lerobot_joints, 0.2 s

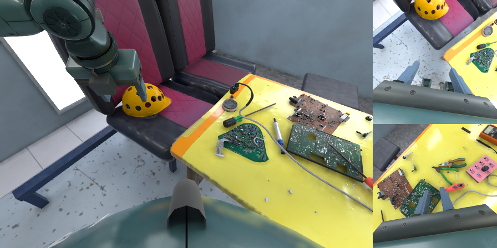R joints 44 100 -48 115 60 -85 96, 357 -578 847, 17 -54 -82, -96 -26 -2, 26. L joints 113 45 -94 124 89 -87 79, 418 143 917, 36 1 -93, 0 -100 -1, 76. Torso joints 237. Base. Head 0 48. Camera 108 0 1163, 67 0 -74, 0 -100 0
{"right_j1.pos": 43.9, "right_j2.pos": 100.1, "right_j3.pos": -48.1, "right_j4.pos": 115.2, "right_j5.pos": 60.3, "right_j6.pos": -85.0, "right_j7.pos": 96.3, "right_grip.pos": 23, "left_j1.pos": 112.5, "left_j2.pos": 44.6, "left_j3.pos": -94.2, "left_j4.pos": 123.8, "left_j5.pos": 89.3, "left_j6.pos": -87.1, "left_j7.pos": 79.1, "left_grip.pos": 69, "t1.pos": 236.9, "forward.pos": 0.0, "left.pos": 0.0, "turn_left.pos": 0.0, "pan.pos": 0.1, "tilt.pos": 47.9}

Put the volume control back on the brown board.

{"right_j1.pos": 44.0, "right_j2.pos": 100.1, "right_j3.pos": -48.1, "right_j4.pos": 115.2, "right_j5.pos": 60.3, "right_j6.pos": -85.0, "right_j7.pos": 96.3, "right_grip.pos": 23, "left_j1.pos": 112.5, "left_j2.pos": 44.6, "left_j3.pos": -94.2, "left_j4.pos": 123.8, "left_j5.pos": 89.3, "left_j6.pos": -87.1, "left_j7.pos": 79.1, "left_grip.pos": 69, "t1.pos": 236.8, "forward.pos": 6.7, "left.pos": -1.9, "turn_left.pos": 5.1, "pan.pos": 0.0, "tilt.pos": 47.9}
